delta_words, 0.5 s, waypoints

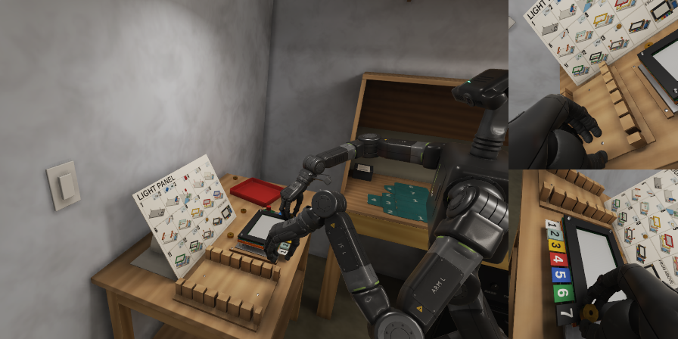R 185 594 1007, 0 100 0, -85 0 -53, 17, tips 16 31 124, 25 63 125, 6 63 125, -10 43 55, -22 42 51. L 111 532 672, 0 100 0, 97 0 -24, 18, tips 15 -30 125, 21 -63 125, 4 -64 126, -13 -64 121, -27 -65 109. Base. Camera 656, 2 37 93, 100 -6 0

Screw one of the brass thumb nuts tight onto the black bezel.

R down 1 near 2 cw 53 close 14t502524491i498490497m500487495r500500500l501500500 L left 1 tipaway 0 open 1t500500500m500501500l500500500 B500500500
